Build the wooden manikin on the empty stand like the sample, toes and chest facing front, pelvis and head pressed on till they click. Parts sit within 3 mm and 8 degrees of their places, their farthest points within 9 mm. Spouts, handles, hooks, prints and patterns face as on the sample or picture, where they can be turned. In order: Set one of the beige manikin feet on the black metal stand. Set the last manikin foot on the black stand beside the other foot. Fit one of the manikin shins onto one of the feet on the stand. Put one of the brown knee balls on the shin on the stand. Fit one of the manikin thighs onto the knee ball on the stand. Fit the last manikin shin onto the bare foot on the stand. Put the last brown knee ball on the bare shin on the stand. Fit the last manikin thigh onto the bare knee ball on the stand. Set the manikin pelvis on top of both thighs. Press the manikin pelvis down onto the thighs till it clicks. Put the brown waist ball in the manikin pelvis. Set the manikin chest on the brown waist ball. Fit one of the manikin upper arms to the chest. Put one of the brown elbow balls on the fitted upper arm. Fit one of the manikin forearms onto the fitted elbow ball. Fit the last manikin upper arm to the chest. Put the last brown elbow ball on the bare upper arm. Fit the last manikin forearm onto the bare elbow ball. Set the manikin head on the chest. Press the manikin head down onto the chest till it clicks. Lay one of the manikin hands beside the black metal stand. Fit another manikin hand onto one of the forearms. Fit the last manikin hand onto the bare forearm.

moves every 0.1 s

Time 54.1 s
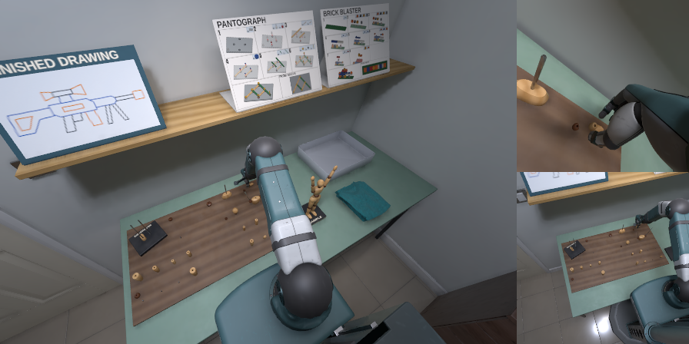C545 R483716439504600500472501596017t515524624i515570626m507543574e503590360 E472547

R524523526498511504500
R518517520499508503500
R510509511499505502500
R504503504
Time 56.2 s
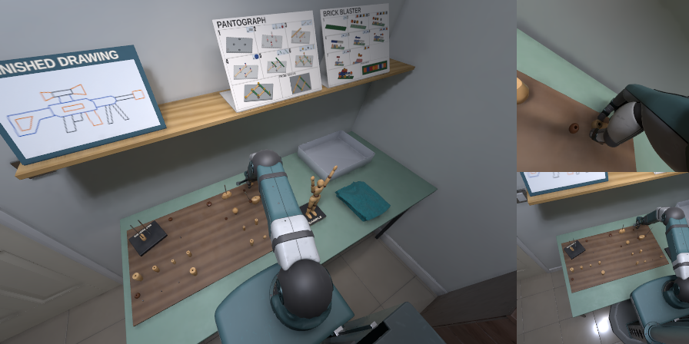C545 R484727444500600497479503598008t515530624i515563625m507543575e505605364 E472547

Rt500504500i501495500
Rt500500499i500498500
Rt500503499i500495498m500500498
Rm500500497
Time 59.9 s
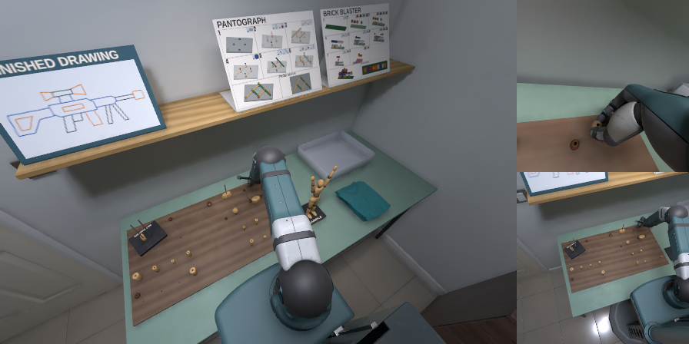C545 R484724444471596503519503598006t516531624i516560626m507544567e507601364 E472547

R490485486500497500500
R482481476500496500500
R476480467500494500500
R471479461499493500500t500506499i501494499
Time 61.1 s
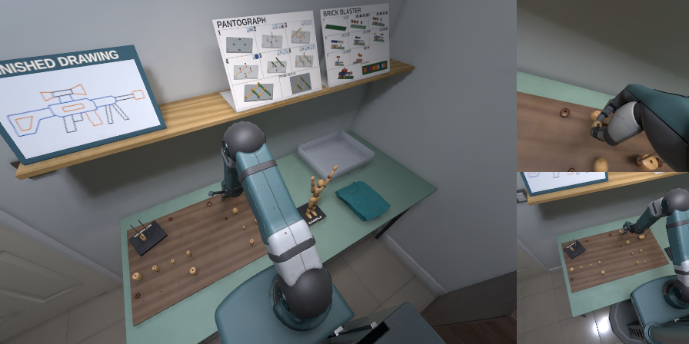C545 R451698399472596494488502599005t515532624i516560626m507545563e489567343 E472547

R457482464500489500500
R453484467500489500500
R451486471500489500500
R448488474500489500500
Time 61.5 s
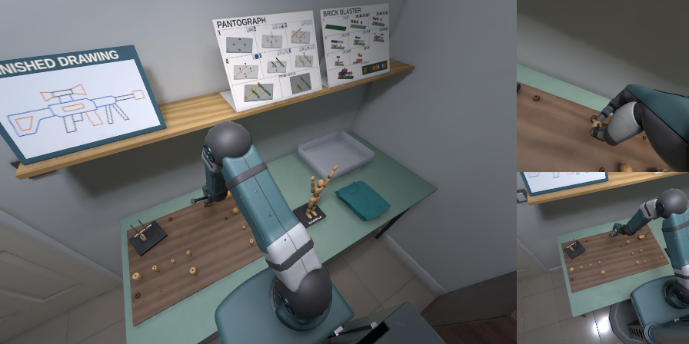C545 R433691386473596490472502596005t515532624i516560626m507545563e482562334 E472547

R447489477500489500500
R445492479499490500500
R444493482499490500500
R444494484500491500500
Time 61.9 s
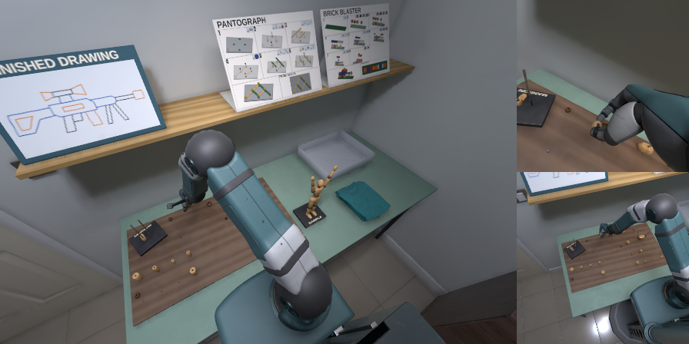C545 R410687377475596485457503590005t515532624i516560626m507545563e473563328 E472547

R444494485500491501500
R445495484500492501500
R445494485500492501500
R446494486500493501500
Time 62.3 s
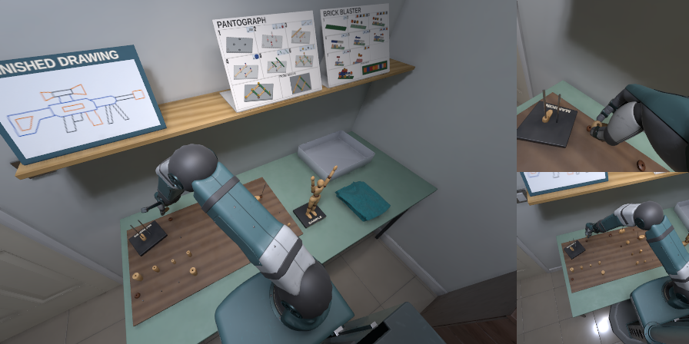C545 R387685371477596482446503584005t515532624i516560626m507545563e465569323 E472547

R450495486500493500500
R459496488500494500500
R469496491500496501500
R483497495
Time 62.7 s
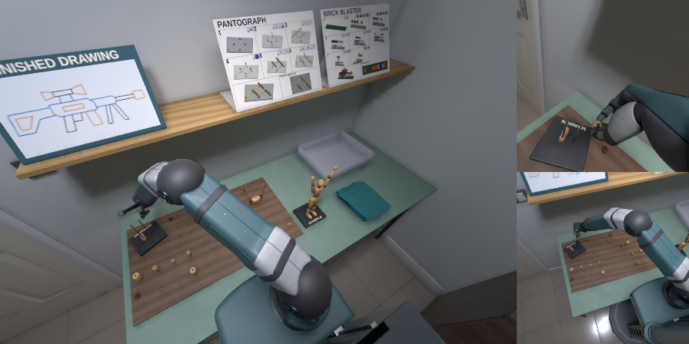C545 R369683366479596480440503580005t515532624i516560626m507545563e458576320 E472547

hold
hold
hold
R497500499498500498500
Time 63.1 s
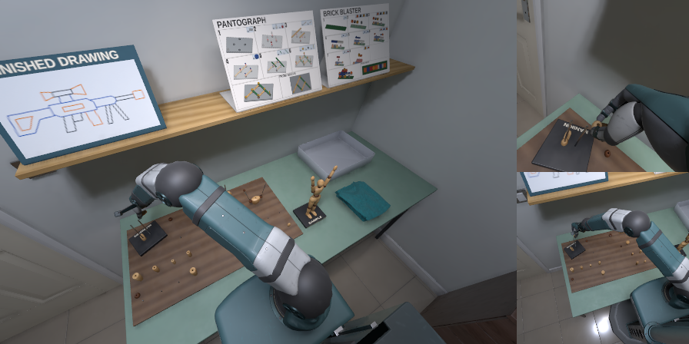C545 R367683365479596480439503580005t515532624i516560626m507545563e457576320 E472547

R495500498497500496500
R494500497496500495500
R494501496495500494500t502510497
R494503496496500495500
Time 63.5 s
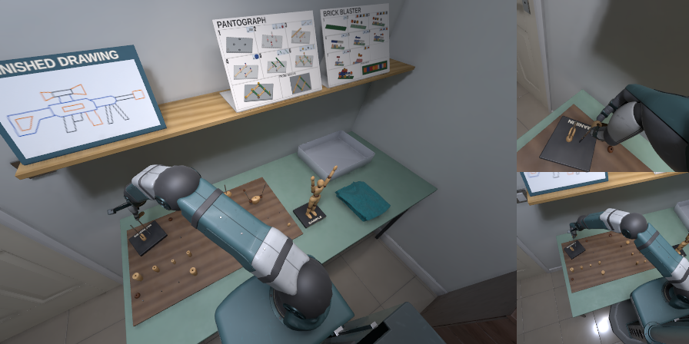C545 R365683364486596474440513579005t516532624i516560626m507545563e456580320 E472547

R496505497497500496500
R498505499
R499503500
R500502500
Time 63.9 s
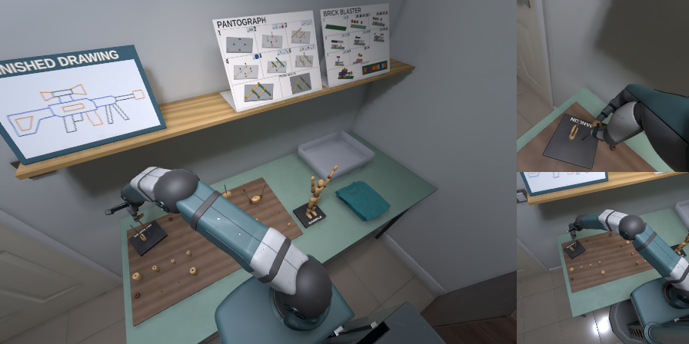C545 R364685363489595473441516579005t516532624i516560626m507545563e454583320 E472547

R500503500
R501503500
R501503500
R500502500
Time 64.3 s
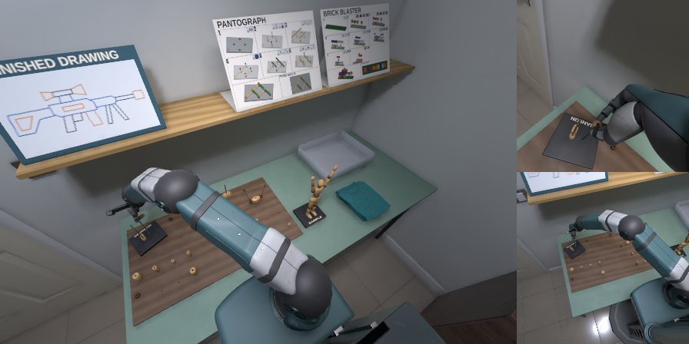C545 R364686363489596473441516579005t516532624i516560626m507545563e454583320 E472547

R500502500
R500502500
hold
hold
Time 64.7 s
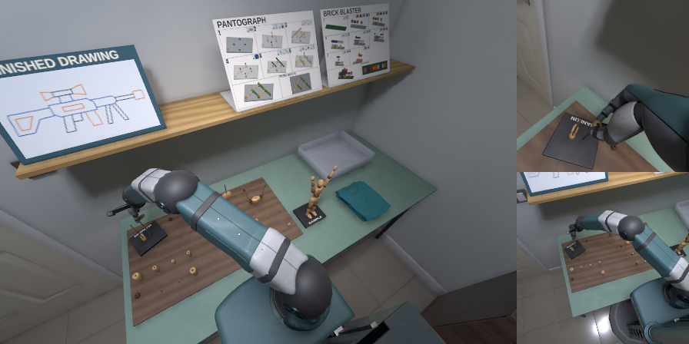C545 R364687363489596473441516579005t516532624i516560626m507545563e454584320 E472547

R500499500
hold
hold
R501501500498503501500
R501504501496506501500
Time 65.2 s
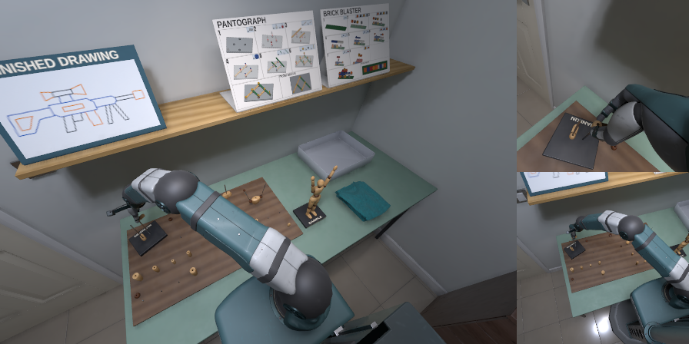C545 R364687363488595472442516580005t516532624i516560626m507545563e454584320 E472547

R501514501497506501500
R500525500498504501500
R500533499
R500535500
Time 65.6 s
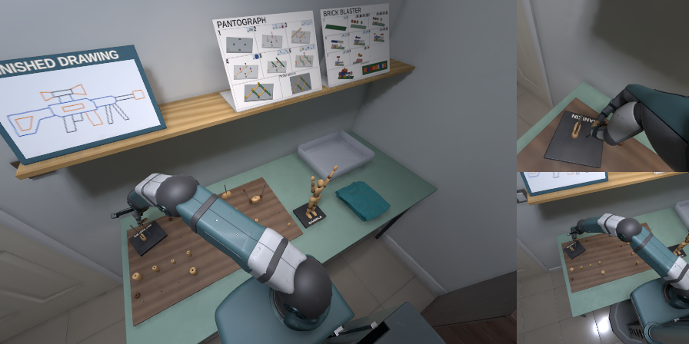C545 R364696363485594469447518583005t516533624i516560626m507545563e452590322 E472547

R501536500
R501537500
R500537500
R500535500
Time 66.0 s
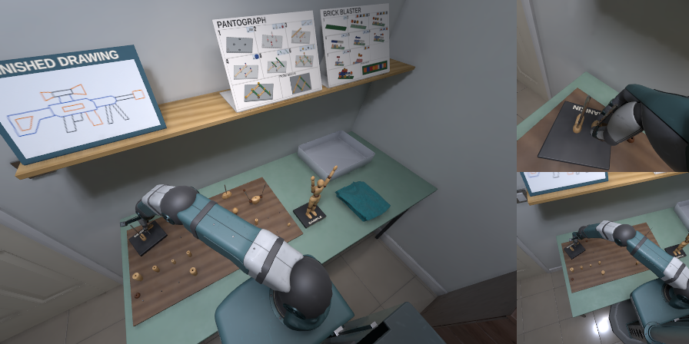C545 R364711363485594469447518583005t516533624i516560626m507545563e450602323 E472547

R501528500
R501521500
R500511500
hold
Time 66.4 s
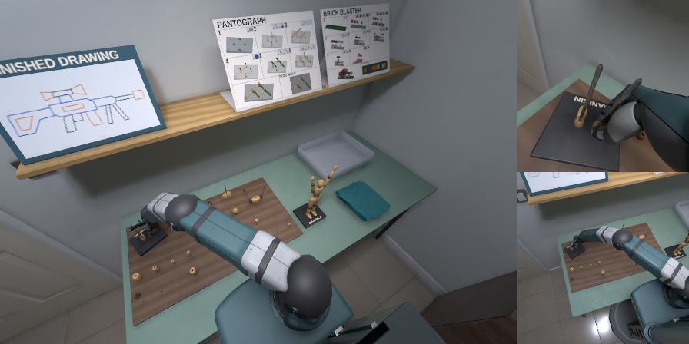C545 R364721363485594469447518583005t516533624i516560626m507545563e449611323 E472547

hold
hold
R500500500
Rt501507498i501492497
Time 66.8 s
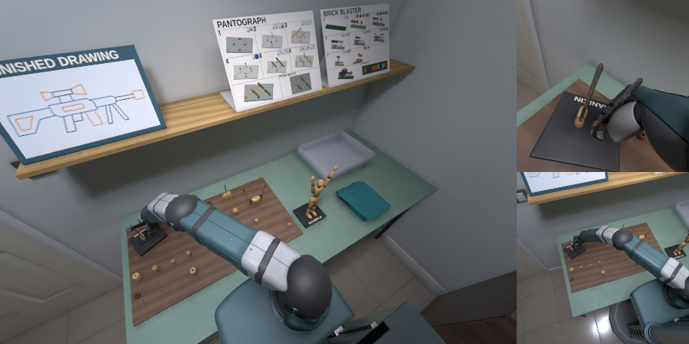C545 R364721363485594470447518583005t516533624i516560626m507545563e449611323 E472547

Rt500502499i500497499
Rt500499500i500501500
Rt500497500i500503500
Rt500495500i500505500
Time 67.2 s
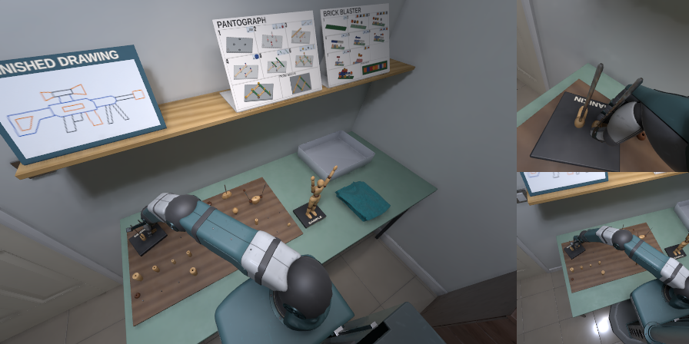C545 R364721363485594470447518583008t516531624i516562626m507545563e449611323 E472547

Rt500492500i500510500m500499505
Rt499495500i499507500m500499506
Rm499500506
Ri499500500m499500506
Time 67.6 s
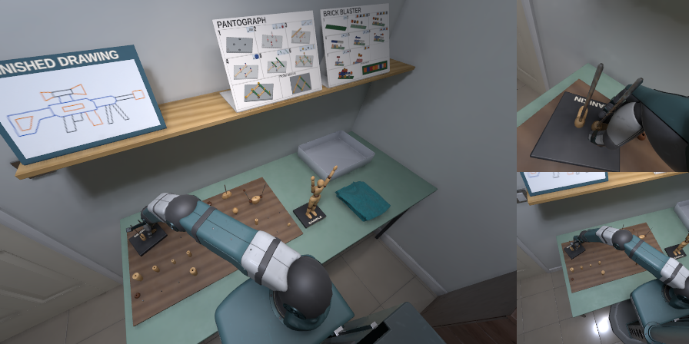C545 R364721363485594470447518583017t515524624i515570626m507544568e449611323 E472547

Rm500500502
Rm500500502
Rm500500502
R502499500
R508497504500502500500m500500502
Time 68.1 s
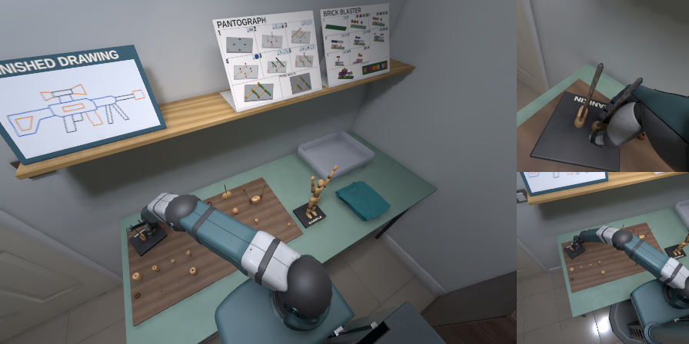C545 R365721363485594470447518583018t515524624i515570626m506544572e449610323 E472547

R515494509500503500500m500500502
R520492512500504500500
R522492513500504501500
R518495511500506504500
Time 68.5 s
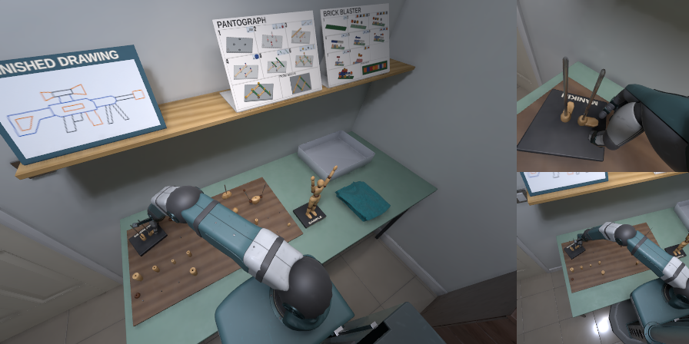C545 R372718368482594470451518585017t515524624i515570626m506544574e452603326 E472547

R513498507501508507500
R508500504501509511500
R506502501501509513500
R506502501501509514500
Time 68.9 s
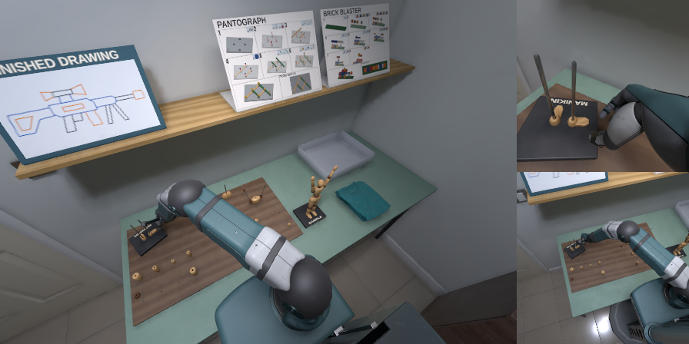C545 R375718370465590475460510591017t515524624i515570626m506544574e453599328 E472547

R506502501501509515500
R505502501500509514500
R504502501500508513500
R504502500500506511500
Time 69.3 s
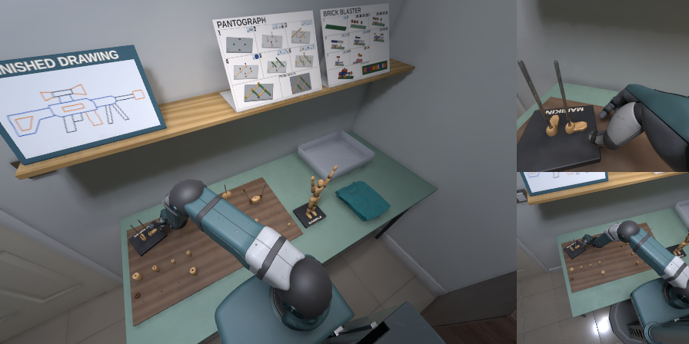C545 R377718371445581481471502596017t515524624i515570626m506544574e454601328 E472547

R503502500500504508500
R502501500500502505500
hold
hold
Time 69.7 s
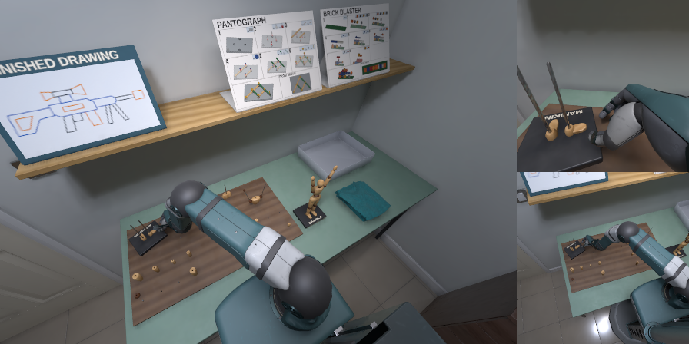C545 R377718371438576484474500597017t515524624i515570626m506544574e454602329 E472547

R494505500
R488509499500499500500
R488509499500498500500
R490506500
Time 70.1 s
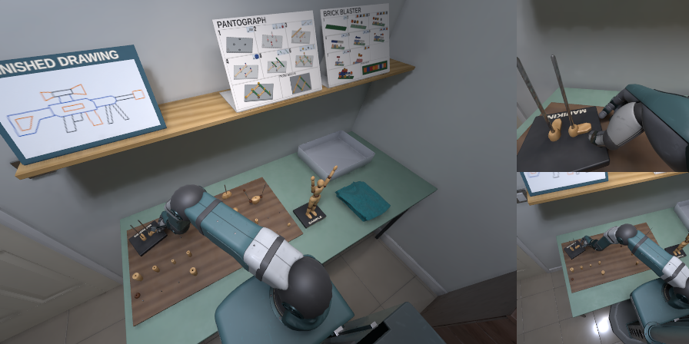C545 R374721370438576483473500596017t515524624i515570626m506544574e453606328 E472547

R493504503
R493501506500500500500
R494500508
R494500509
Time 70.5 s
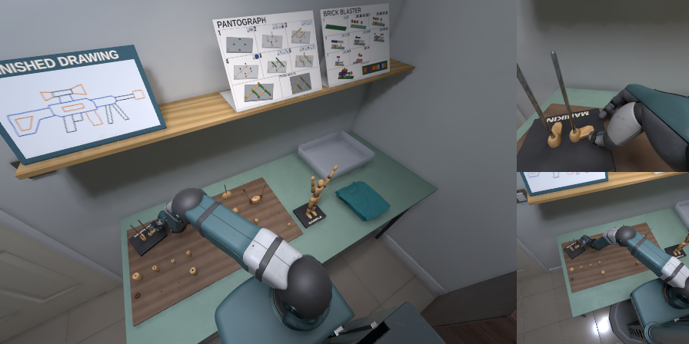C545 R370722372438577483473500596017t515524624i515570626m506544574e452610328 E472547

R494500508
R493500507500500500500
R492500506
R491500505
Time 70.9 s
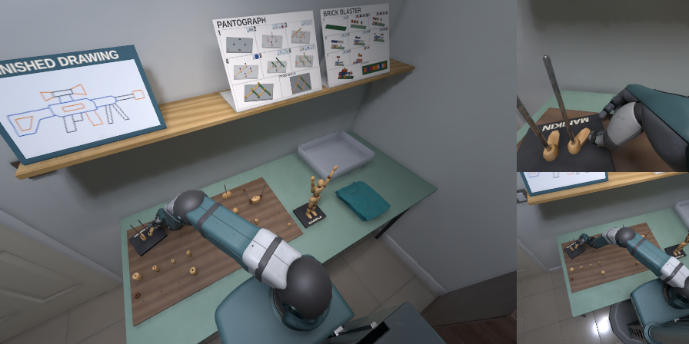C545 R367722375438577483473500596017t515524624i515570626m506544574e452613329 E472547

R490499503
R490500502
R491500501500499500500
R492500500
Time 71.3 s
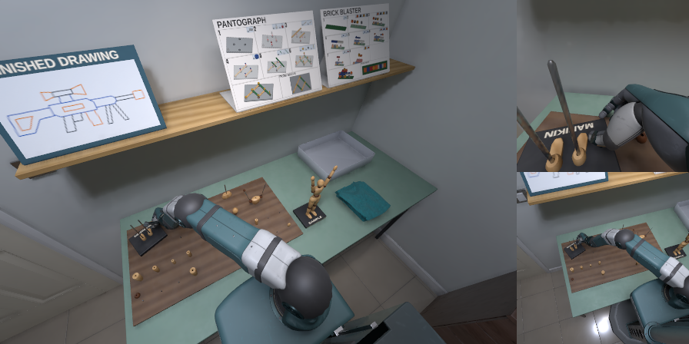C545 R363722376439577482472500596017t515524624i515570626m506544574e452616328 E472547

R495499500
hold
hold
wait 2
R499500500
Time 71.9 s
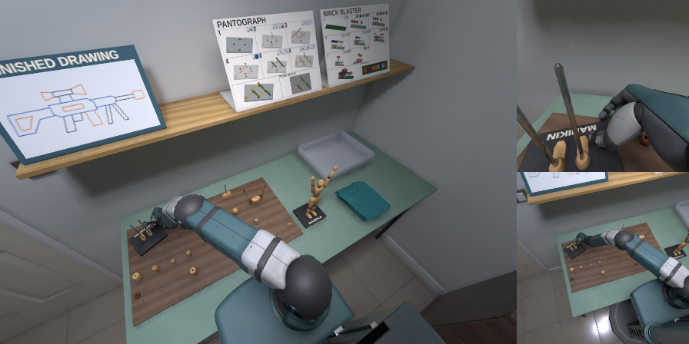C545 R362722376439577482472500596017t515524624i515570626m506544574e452616328 E472547

R499500499
R499500499
hold
hold
hold
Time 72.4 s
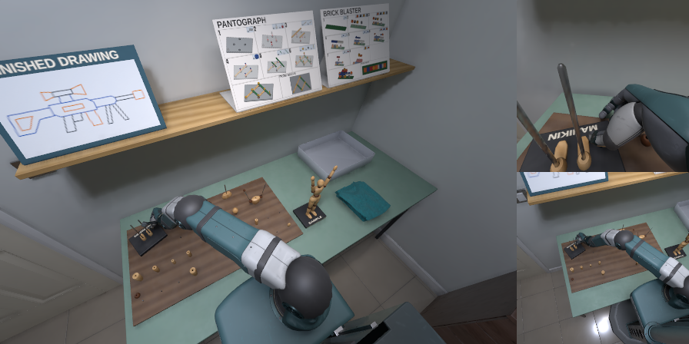C545 R361722376438577482472500596017t515524624i515570626m506544574e452617327 E472547

R508494502
R516488502501500499500
R518486496505497497500
R515488487508492495500
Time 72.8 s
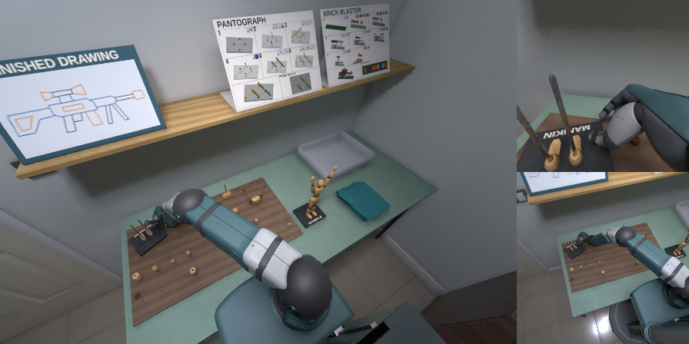C545 R366718376440578483471498596017t515524624i515570626m506544574e452609328 E472547

R513490481511489494500
R512491479512488493500
R512492478512487492500
R512492477512487492500
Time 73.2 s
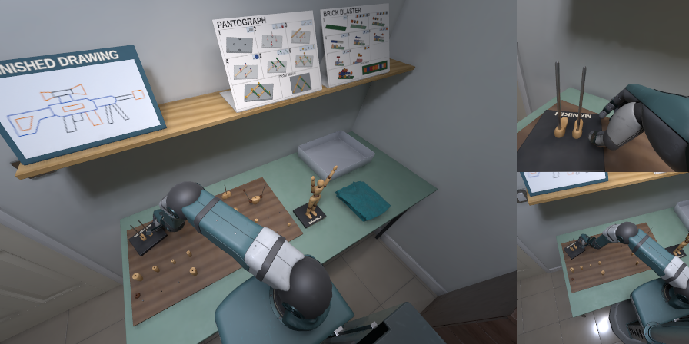C545 R372715368451586488454486588017t515524624i515570626m506544574e452600326 E472547

R512492477512487493500
R511492477512487493500
R511492477512487493500
R511492477512487493500
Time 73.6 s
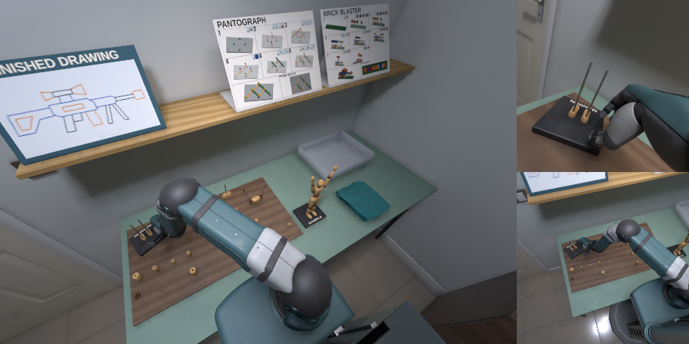C545 R378711359462592496436477573017t515524624i515570626m506544574e452592323 E472547

R511493477512486493500
R511493478512486493500
R509494479512487494500
R508496479512487494500
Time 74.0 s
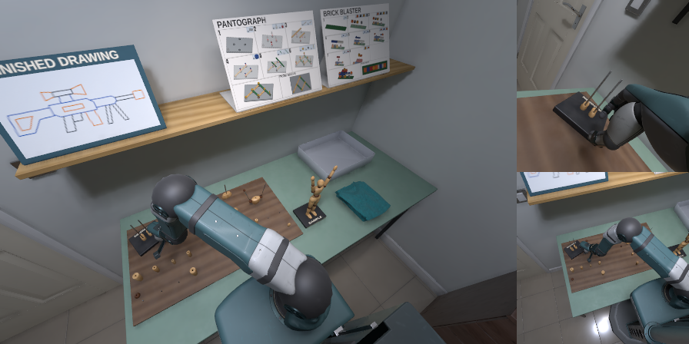C545 R383709350471595507421472554017t515524624i515570626m506544574e452585319 E472547

R507498480512486494500
R506499481512486494500
R505499481512486494500
R504500482512486494500
